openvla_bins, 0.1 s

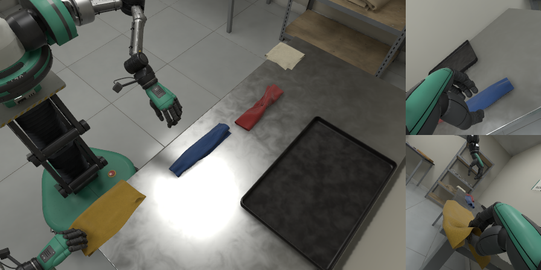R -404 336 1018, 44 6 89, 52 -83 -20, 0, tips 17 46 121, 23 58 126, 4 55 125, -13 51 122, -28 53 110. L -131 -50 1103, 12 67 73, -72 -45 53, 33, tips 15 -23 124, 21 -71 125, 4 -71 125, -13 -71 122, -28 -73 110. Base. Camera 1042, 0 -57 -82

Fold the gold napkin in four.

128 125 125 126 126 129 0 128 128 128 128 128 128 128 128 128 128 128 128 128 128 128 128 128 128 128 128 128 87 128 128 128 128 128 128 128 128 128 128 128 128 128 128 128 128 128 128
